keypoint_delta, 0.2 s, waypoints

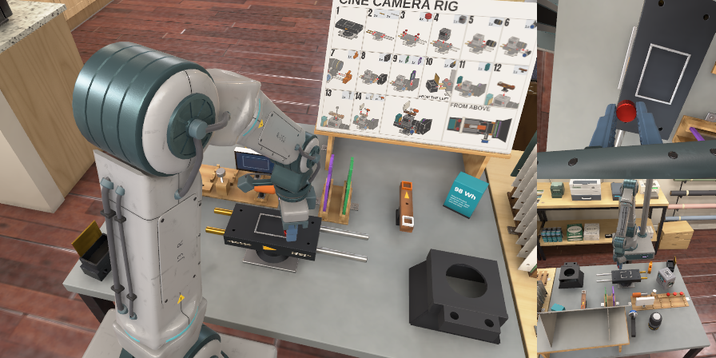R 31 652 500, -1 100 0, -11 0 99, 24. Base. Camera 795, -2 71 71, 100 2 0

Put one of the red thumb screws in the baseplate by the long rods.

R531509497503499524501500476 B500500500
